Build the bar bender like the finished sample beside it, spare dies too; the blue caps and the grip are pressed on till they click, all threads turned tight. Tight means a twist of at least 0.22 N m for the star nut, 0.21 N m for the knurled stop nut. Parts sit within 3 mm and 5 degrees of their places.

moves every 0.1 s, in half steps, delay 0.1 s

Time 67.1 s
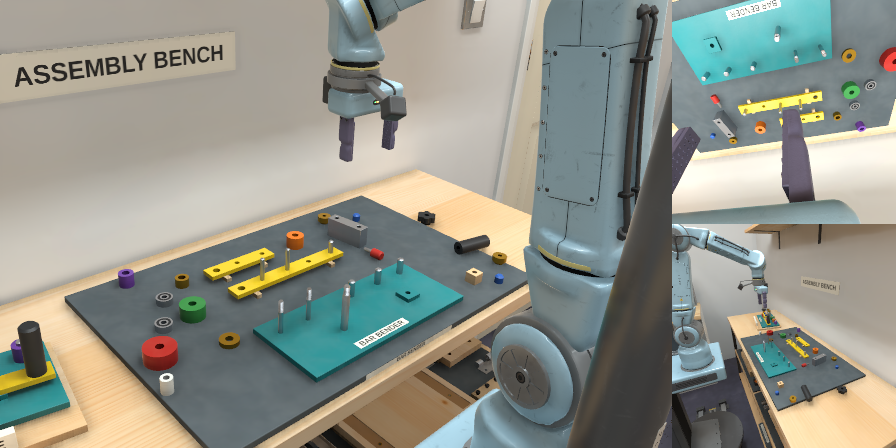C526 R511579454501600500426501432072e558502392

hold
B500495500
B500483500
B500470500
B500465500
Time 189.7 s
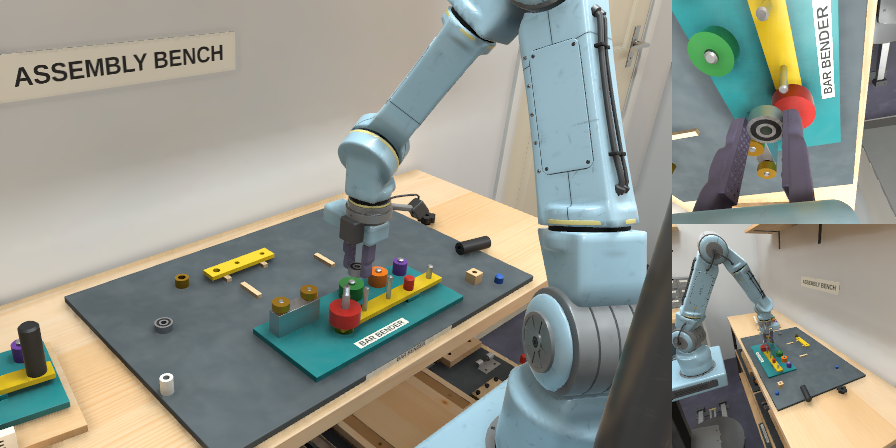C526 R520630462500600500567500426027e562513436

R500504500
R500502500
hold
hold
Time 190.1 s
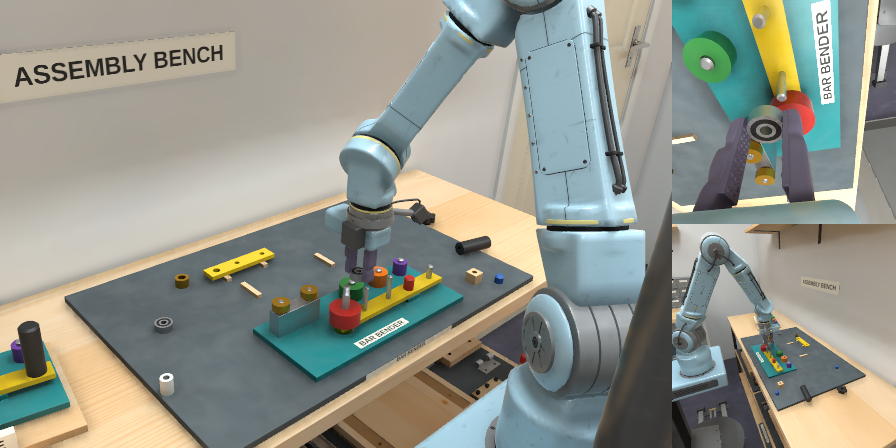C526 R520631462500600500567500426027e562514437

R512504495
R523508491
R518514494
R507520498
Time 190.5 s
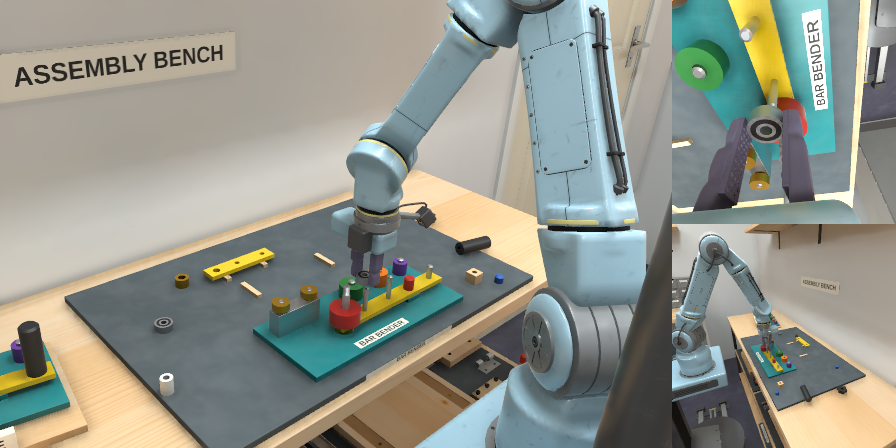C526 R523633460500600500567500426027e563514437

R500524500
R500528500
R500540502
R500550502
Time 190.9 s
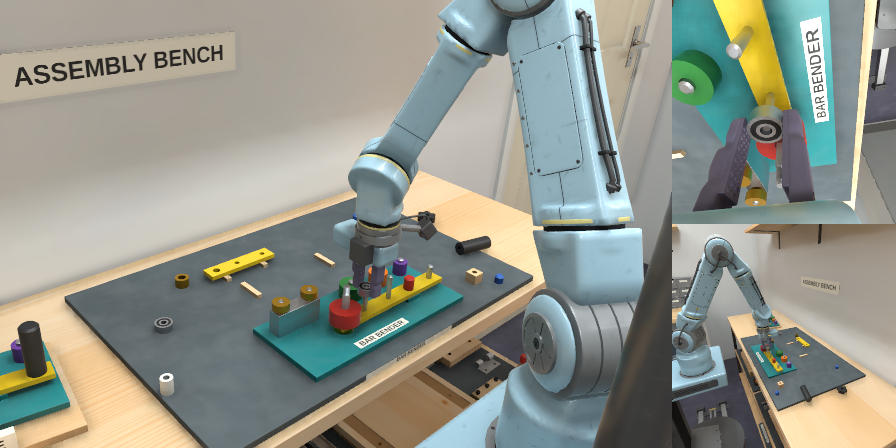C526 R524638460500600500567500426027e560516440

R500540500
R500522500
R500508500
hold
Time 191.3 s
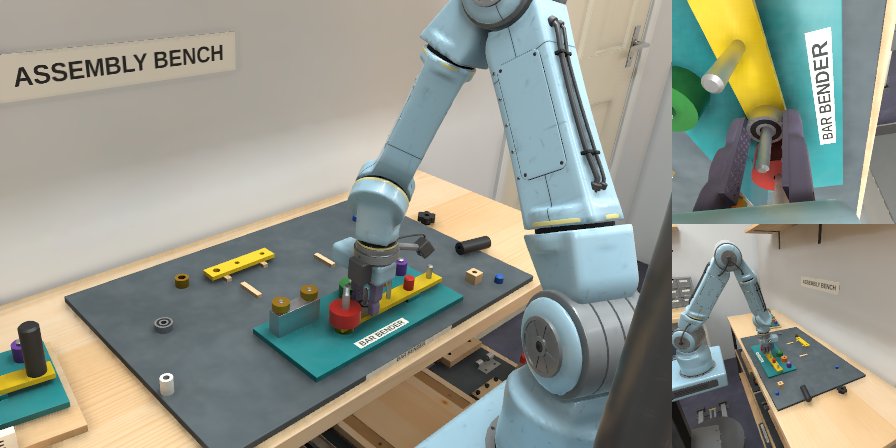C526 R524646460500600500567500426027e555520445

hold
R500502500500500500510
R500502500500500500507
hold
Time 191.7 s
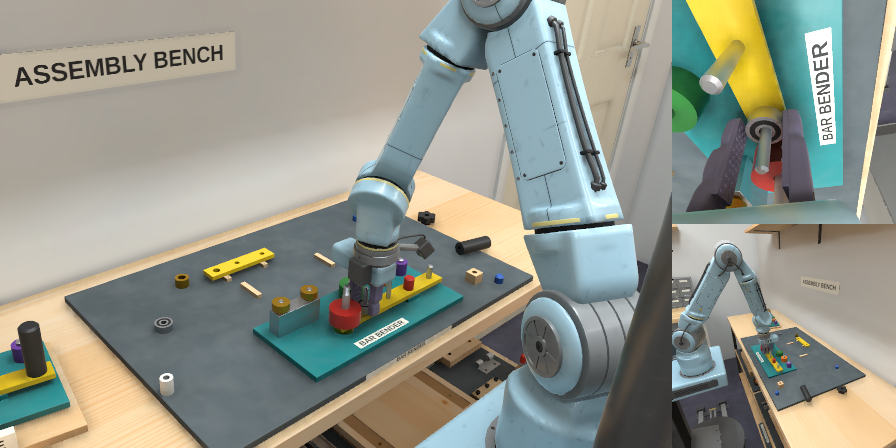C526 R524646460500600500567500426035e554520445

hold
hold
R500500500
R500488498
R500466498
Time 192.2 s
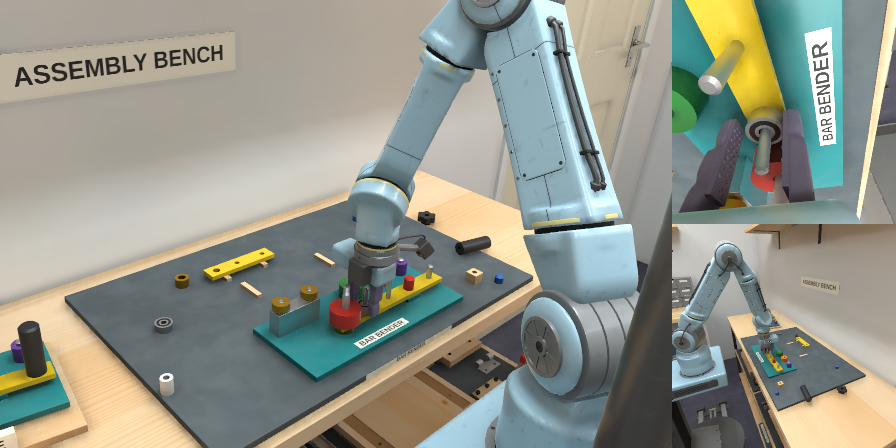C526 R524646460500600500567500426034e554520445

R500448498
R498436500
R478434496498500500504
R446440492
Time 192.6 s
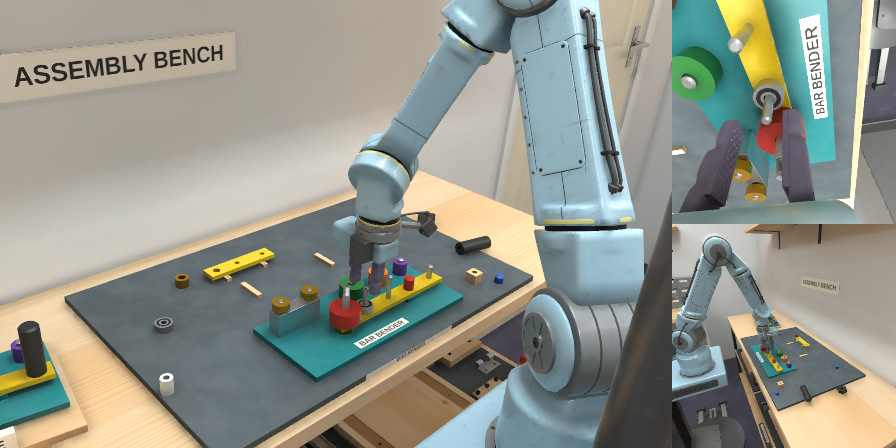C526 R523634460500600500567500426034e561515439

R416464491
R398492488
R393512489
R393520489
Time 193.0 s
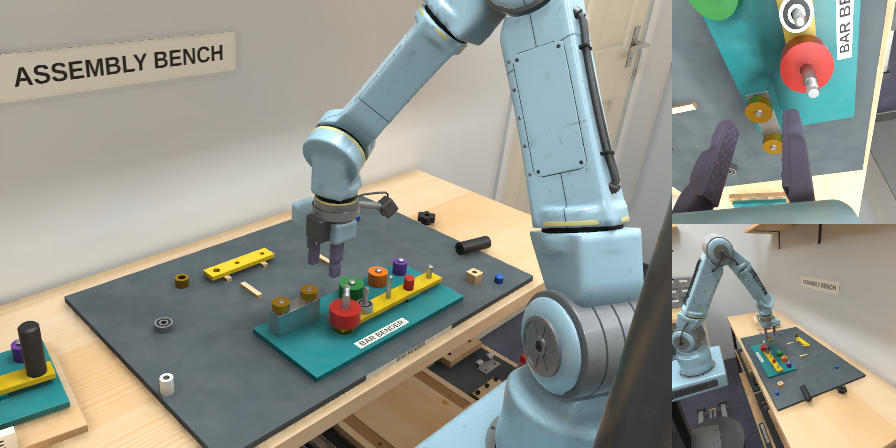C526 R504628458500600499567499426038e556515437

R393522489
R391524489501500502500
R391524489
R390522486
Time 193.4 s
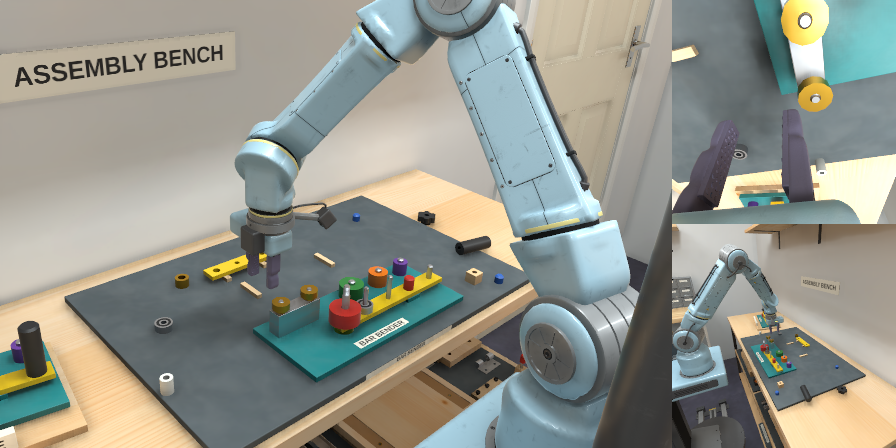C526 R481633456500600500567500426038e540523442

R391522489
R391524489
R400526489
R414530490
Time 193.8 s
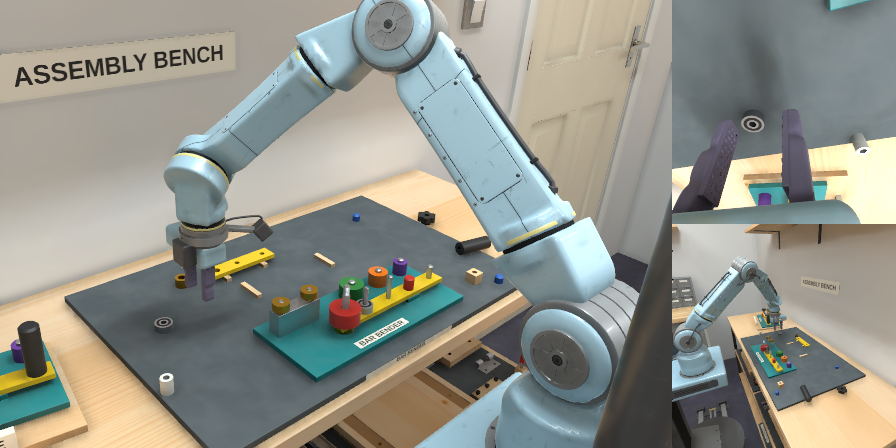C526 R457638453500600500567500426038e523534444

R438528492
R466524497
R487514501
hold
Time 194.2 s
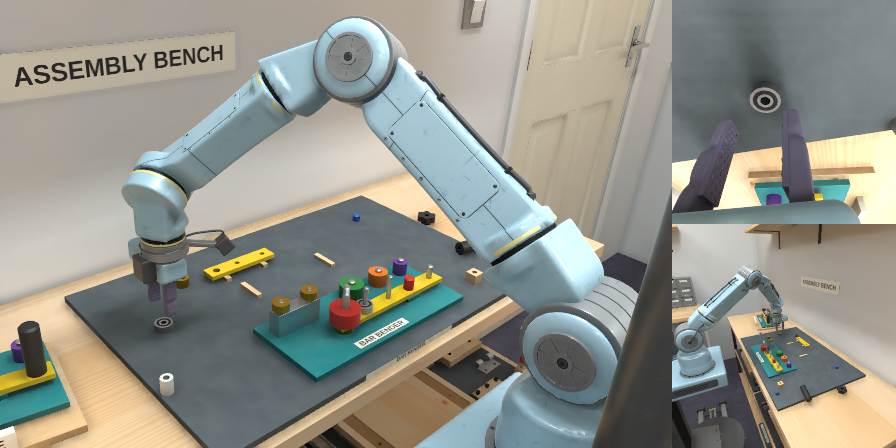C526 R446644452500600500567500426038e512544443

hold
hold
hold
R502514500500498500500
R502528499
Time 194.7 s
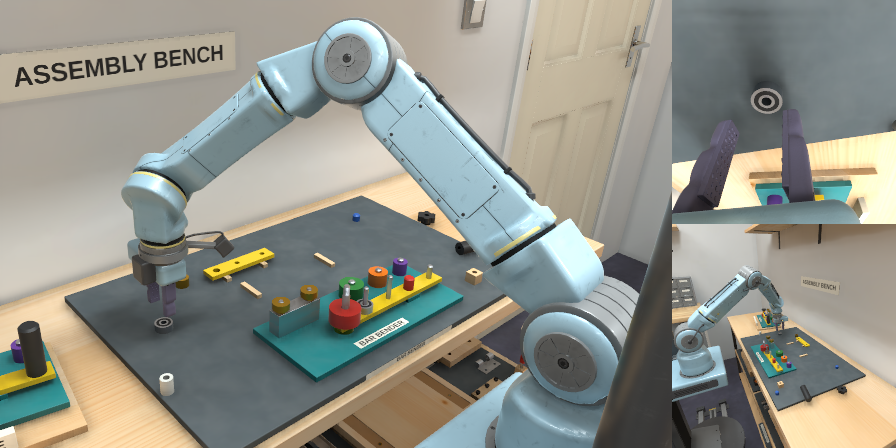C526 R446644452500600500567500426038e511544443

R500536500
R500534500
R500526500
R500514500500500500478
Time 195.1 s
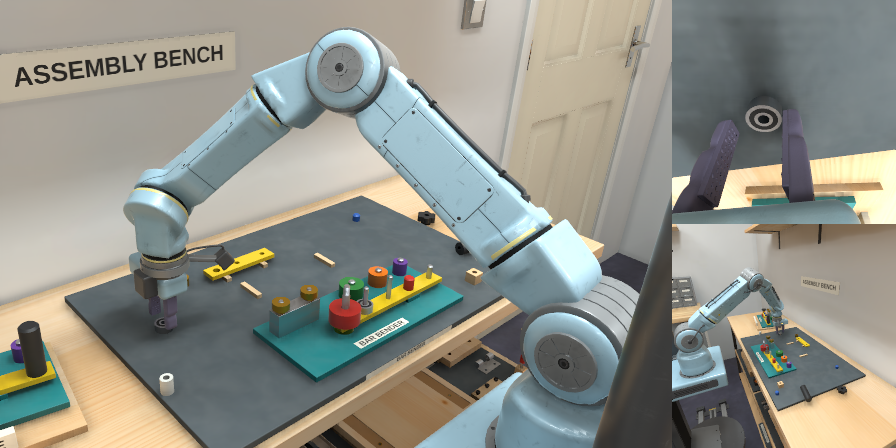C526 R446651452500600500568500426038e509548444

R500504502
R497502503
hold
hold
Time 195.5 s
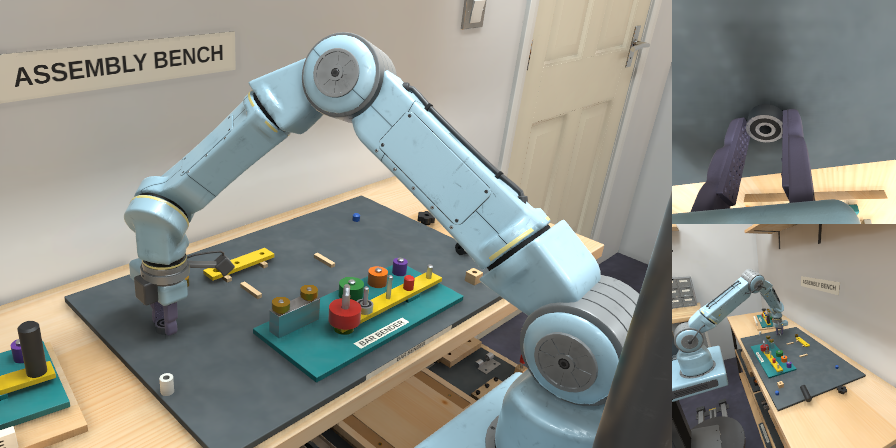C526 R446653452500600500568500426027e509549445

hold
hold
hold
R510484501
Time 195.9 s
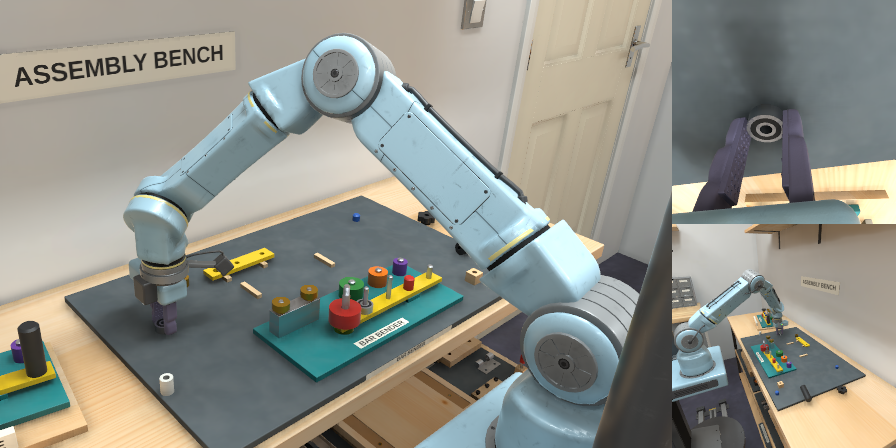C526 R446653452500600500568500426026e508549445

R524464502
R550454505e548452506
R577454507
R592456511
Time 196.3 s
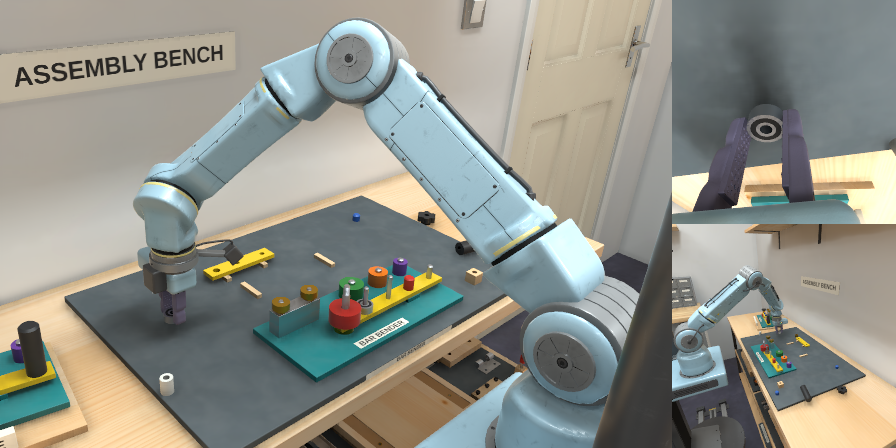C526 R451647453500600500568500426026e514543445

R595458508
R597462508
R597464508
R595464510
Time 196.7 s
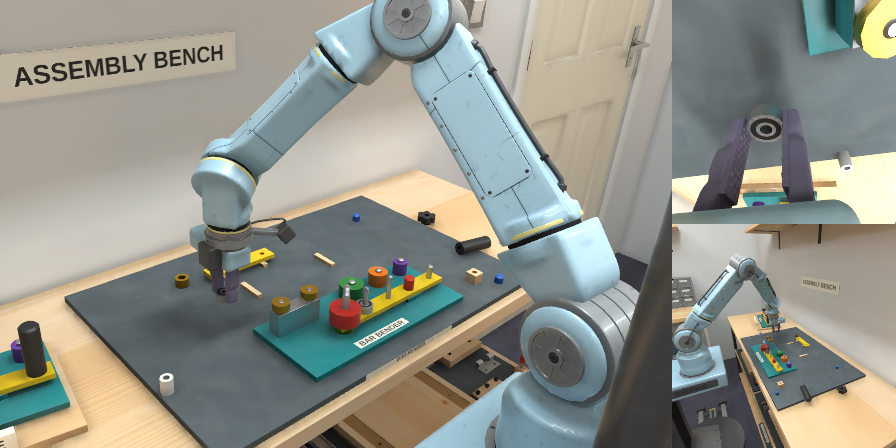C526 R472638455499600500568500426026e530530444

R596462510
R597462508
R595464508
R595466510
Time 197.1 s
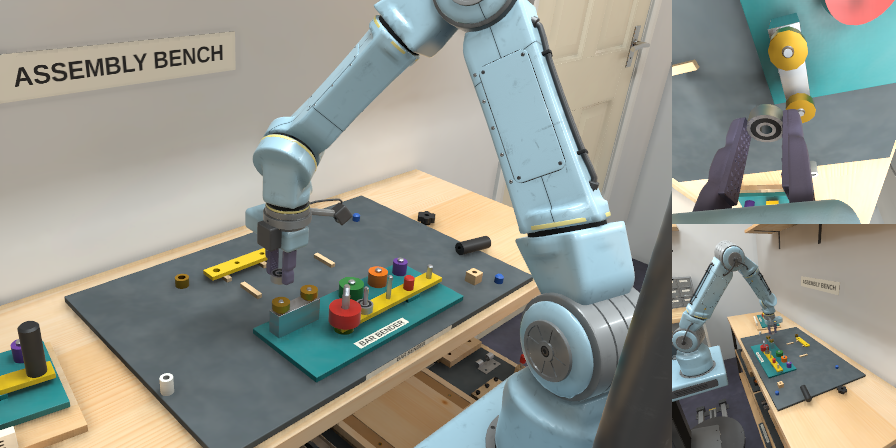C526 R493629457499600500568500426026e547519440

R595472510
R591494509
R579518508
R550532507
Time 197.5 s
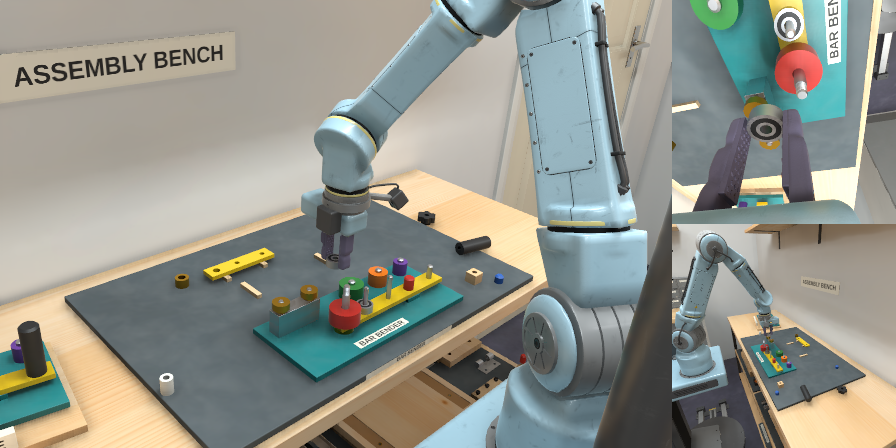C526 R513624458499600500568500426026e561512433

R522532502
R506524501
R502514500
hold
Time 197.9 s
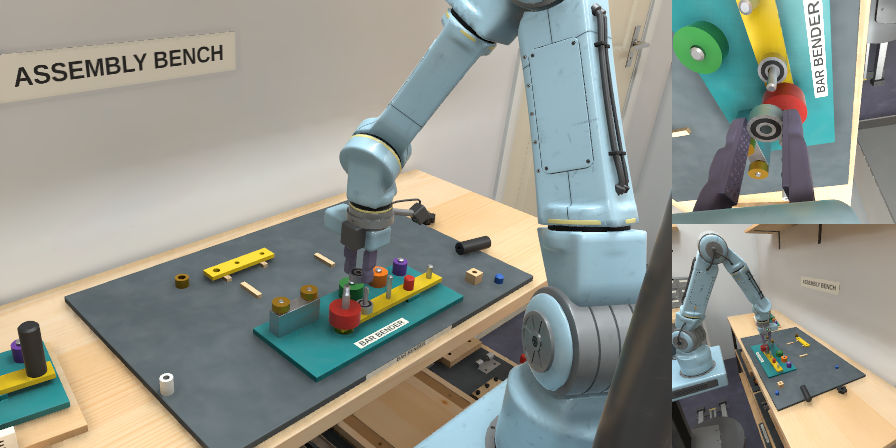C526 R520630459500600499568500426026e562513436

hold
R500500500
hold
R502500500
R513500505
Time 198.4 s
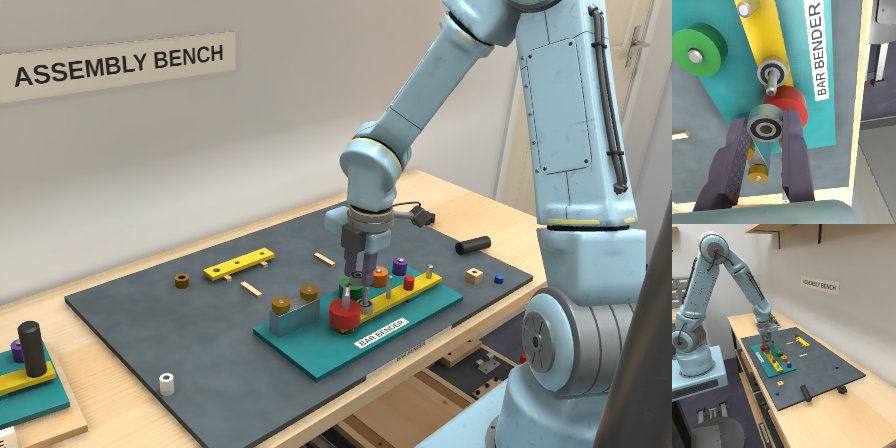C526 R520631459500600500568500426026e562513436

R522502510
R519510507
R508518502
R502522500
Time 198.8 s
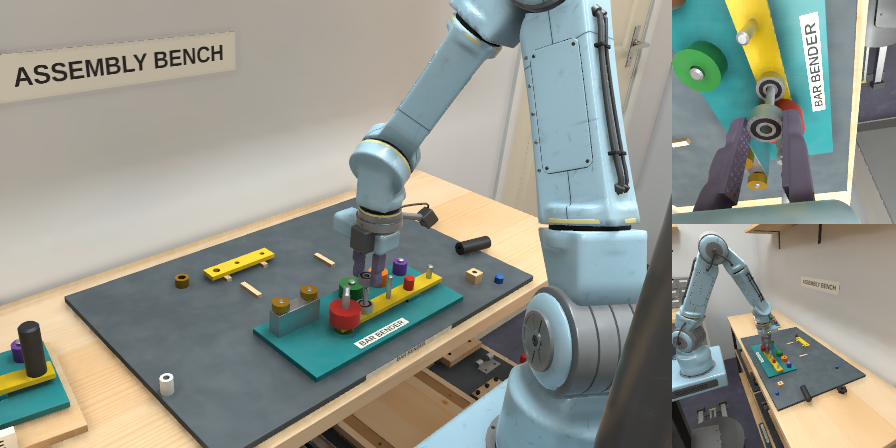C526 R524633460500600500568500426026e563513437

R500522500
R500530500
R500536502
R500530502
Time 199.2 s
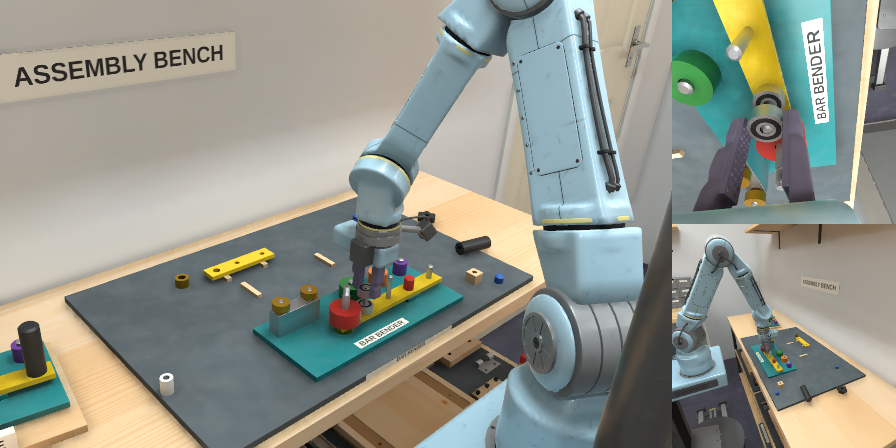C526 R524639460500600499568500426026e560516441

R500518500
R500508500
hold
hold
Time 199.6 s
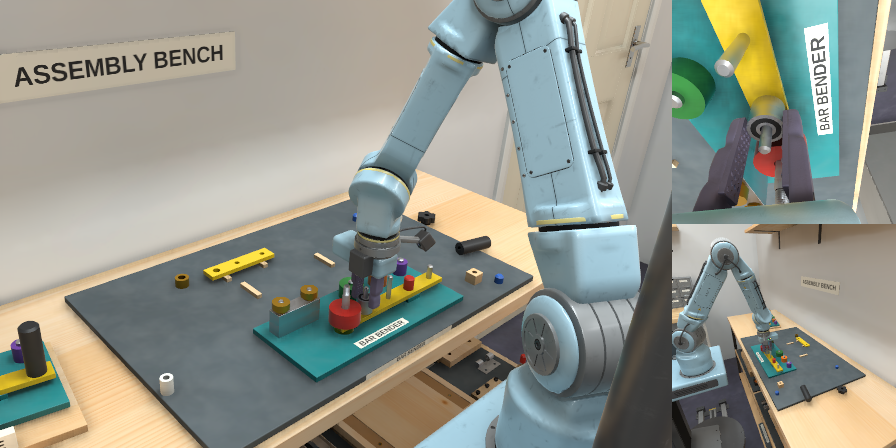C526 R524642460499600500568500426026e557518444

R500500500500500498510
R500500500500500498507
R500500502500500500500
R500500502
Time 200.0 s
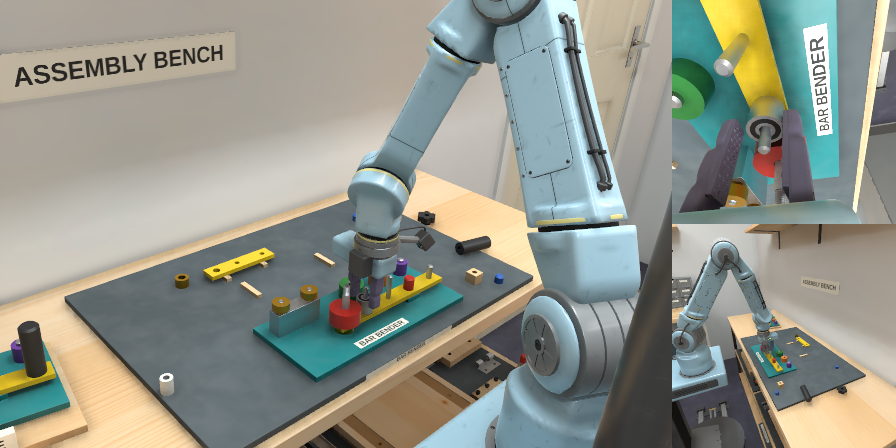C526 R524642460500600500568499426034e557518443

hold
R500500500
R500488498
R500468498
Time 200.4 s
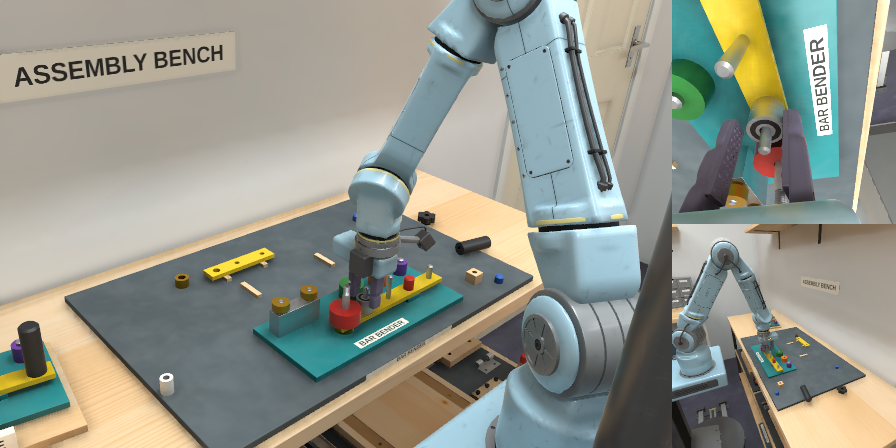C526 R524642460500600499568500426034e557518444

R495448495
R486432490
R465438477500500500494
R438464461
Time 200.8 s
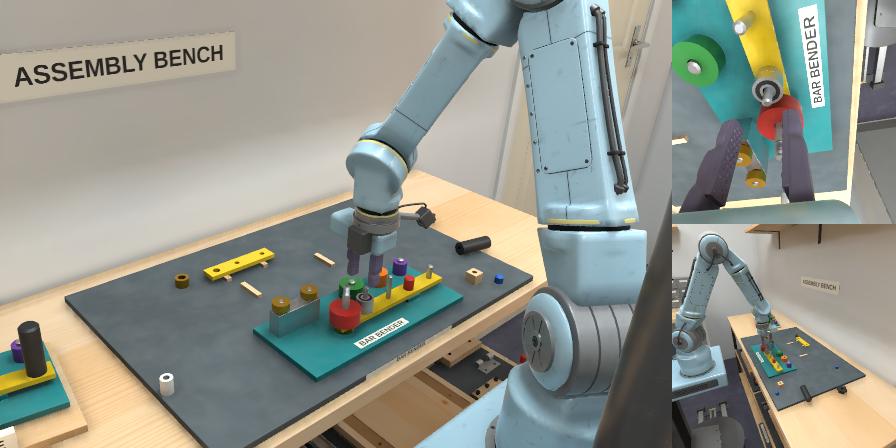C526 R522630459500600500568500426034e562513436

R416490450
R411508444
R410518442
R411524446
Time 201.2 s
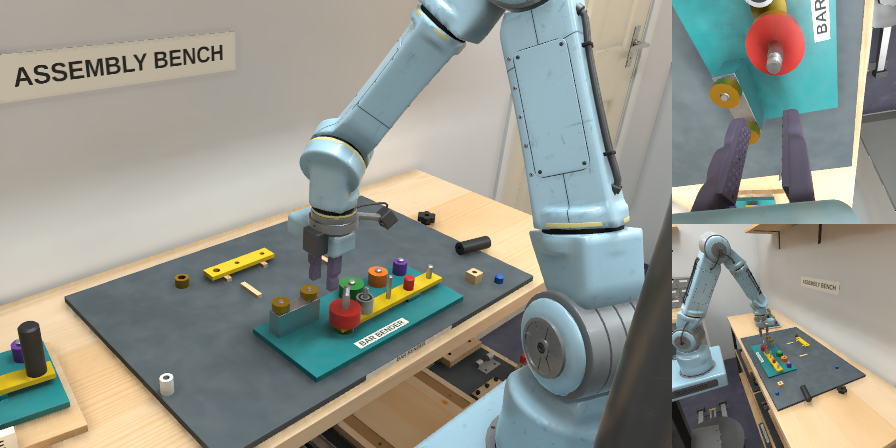C526 R504628448500600500568500426028e554513432

R411524446
R407522443
R411520444
R413520445e431534497
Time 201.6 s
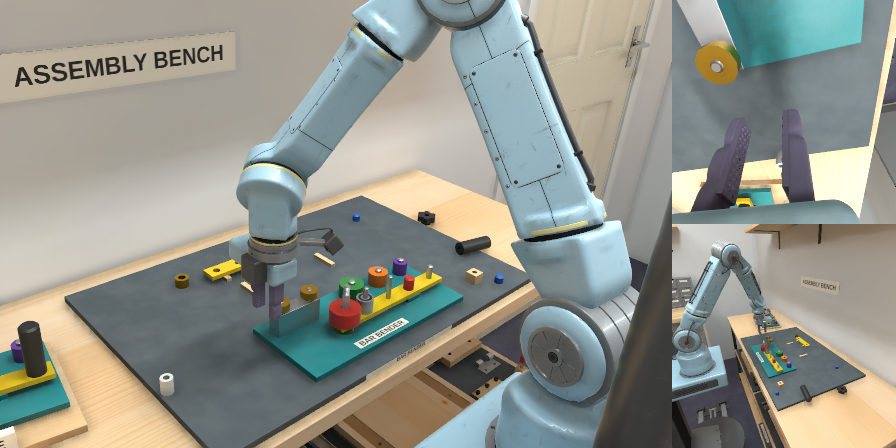C526 R484634436500600500568500426028e538518433

R412522447
R411522446
R416520448
R427518453
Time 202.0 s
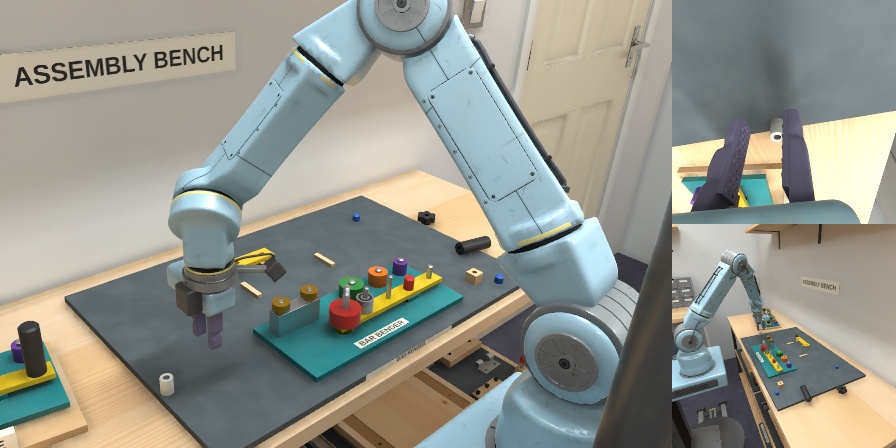C526 R465638424501600500568500426028e522526431

R443514465
R466508479
R486504490
hold
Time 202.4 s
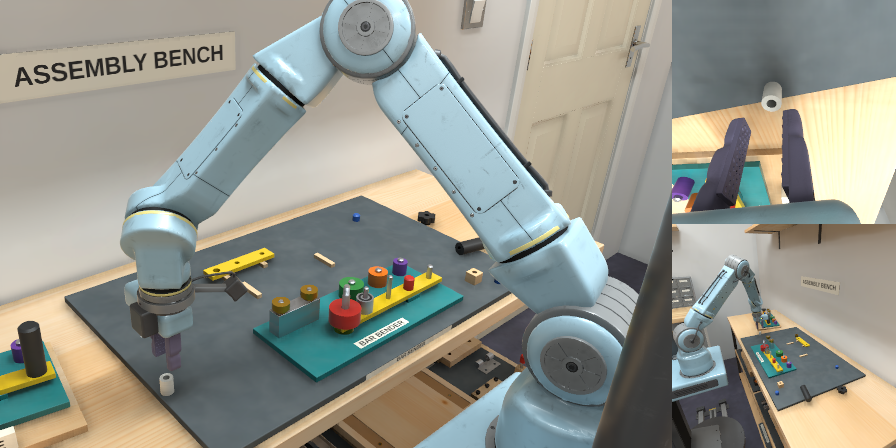C526 R455641418500600500568500426028e512532427

R498500500
hold
hold
R500516500500502500500
R501532502
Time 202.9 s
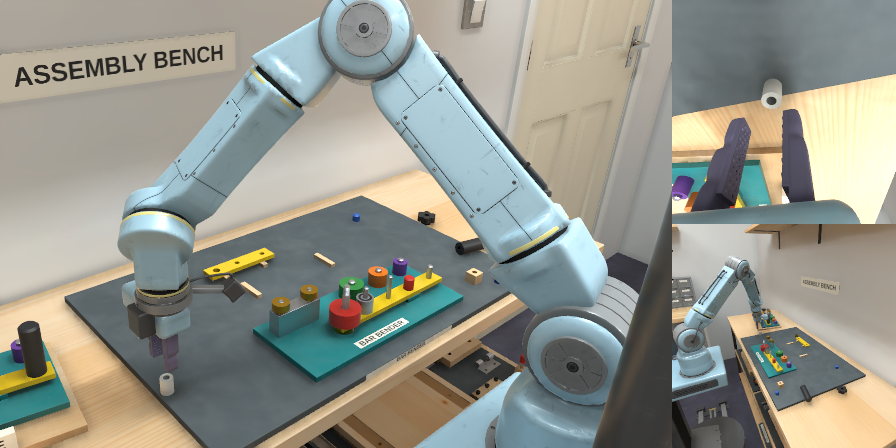C526 R454641417500600500568500426028e512533427

R501542502
R500542500
R498530500
R500518500500500500480
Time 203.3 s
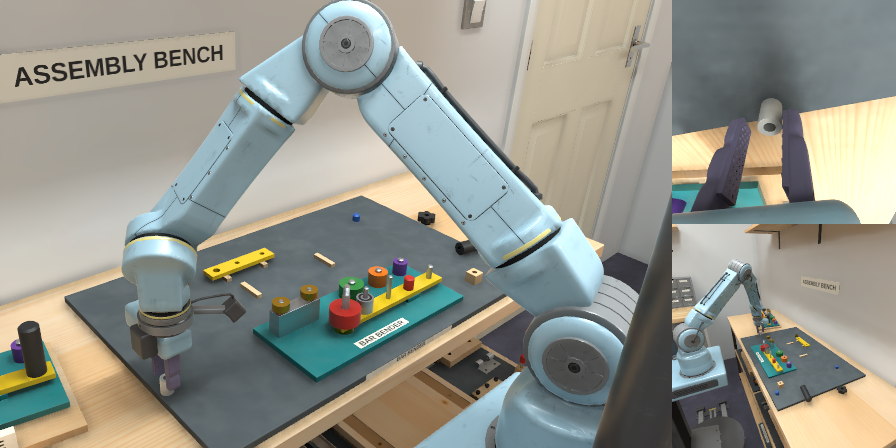C526 R454650417500600500567500426028e508537428

R498506501
R497502503
hold
hold
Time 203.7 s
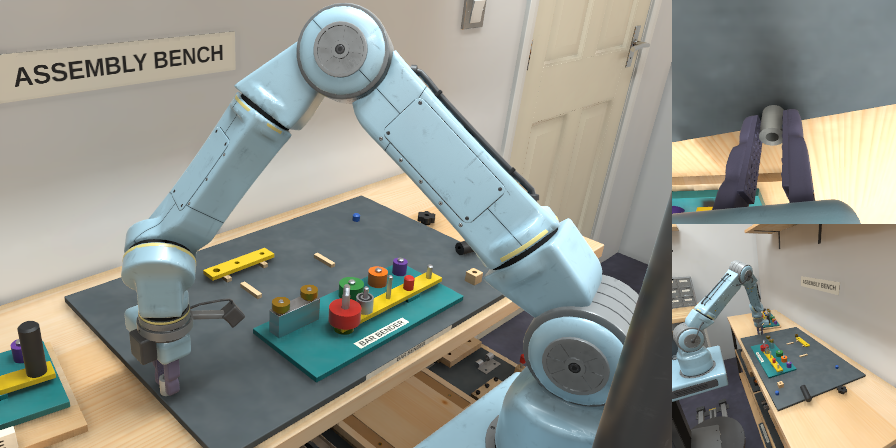C526 R454651418500600500567500426017e507538428

hold
R505478503
R516456510
R541444527
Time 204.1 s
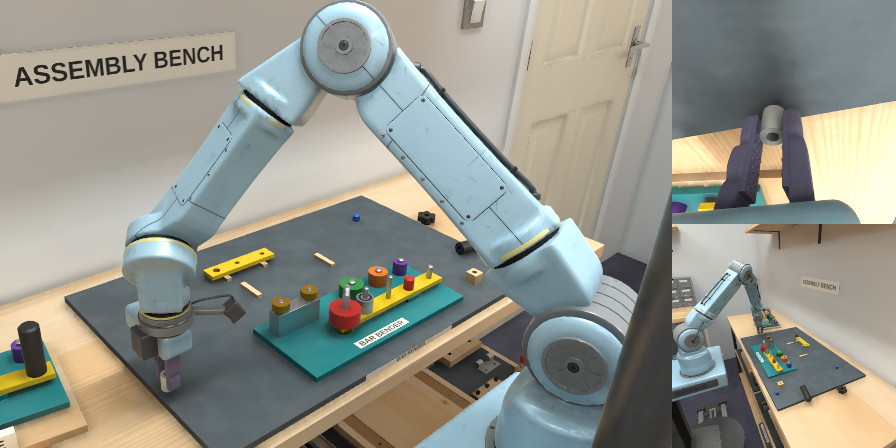C526 R455648419500600500567500426016e508537428

R565448544
R579458553
R585466557
R588470560
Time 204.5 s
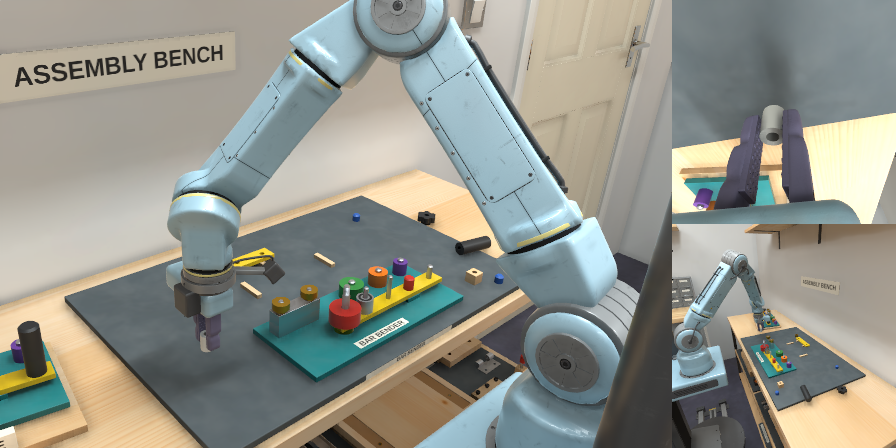C526 R469638428500600500567500426016e521527431

R587472557
R587472557
R587472557
R588472558
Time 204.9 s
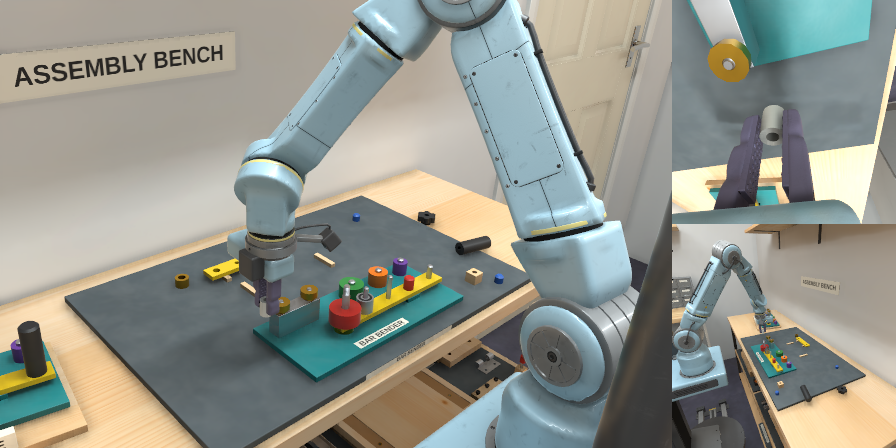C526 R488632440500600500567500426016e538519434

R588472558
R587470557
R588470560
R588474560
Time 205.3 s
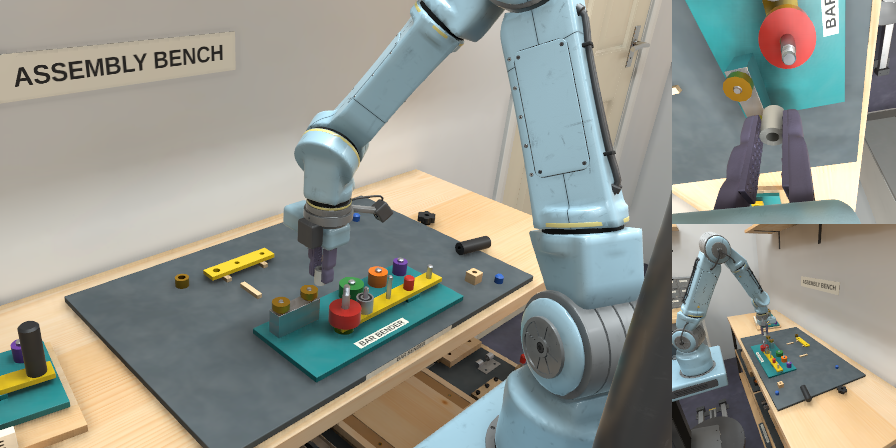C526 R507625453500600500567500426016e555513433

R587478557
R583498554e550498507
R574520550
R551536536
